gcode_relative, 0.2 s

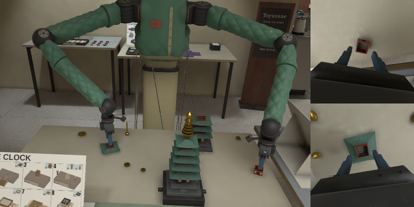R 607 -280 60, 0 0 -100, 94 35 0, 61. L 768 518 62, 0 0 -100, -92 40 0, 59. Base. Camera 1816 -13 889, -90 -1 -44, -2 100 3

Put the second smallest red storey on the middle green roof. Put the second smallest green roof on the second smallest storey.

T1 G91 G1 X-0.1 Y-0.3 Z0.0
T2 G91 G1 X-0.2 Y0.1 Z-3.1
